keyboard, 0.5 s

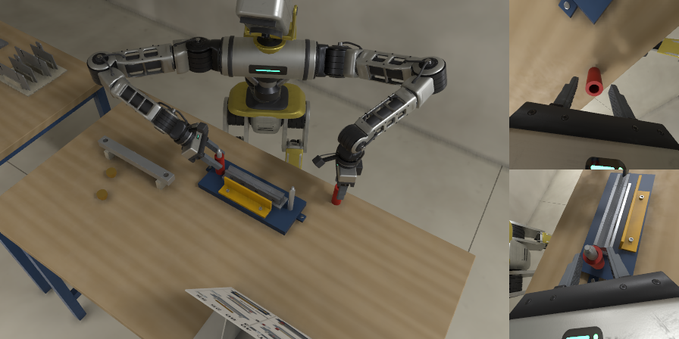R -97 1039 903, 70 71 -7, -10 0 -100, 45. L 270 1045 801, 0 100 0, 6 0 100, 56. Base. Camera 1119, 1 77 64, 100 -1 0

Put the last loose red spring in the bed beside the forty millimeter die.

L> f11
